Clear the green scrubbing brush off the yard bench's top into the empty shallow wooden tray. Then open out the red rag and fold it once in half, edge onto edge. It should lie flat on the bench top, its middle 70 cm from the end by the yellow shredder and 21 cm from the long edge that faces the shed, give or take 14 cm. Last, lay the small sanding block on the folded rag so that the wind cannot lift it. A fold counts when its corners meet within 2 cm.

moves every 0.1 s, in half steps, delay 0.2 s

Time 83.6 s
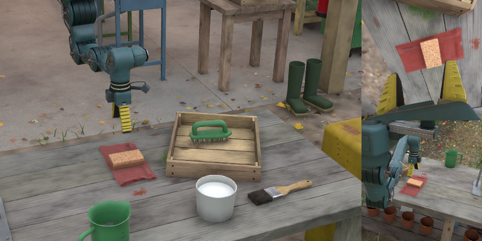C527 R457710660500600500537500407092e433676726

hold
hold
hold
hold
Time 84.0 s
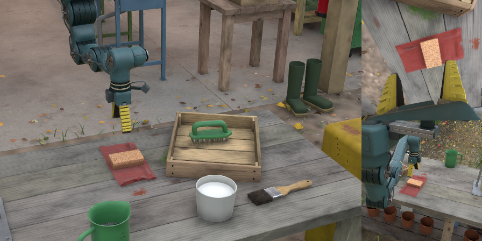C527 R457710659500600500537500407092e433676726

done
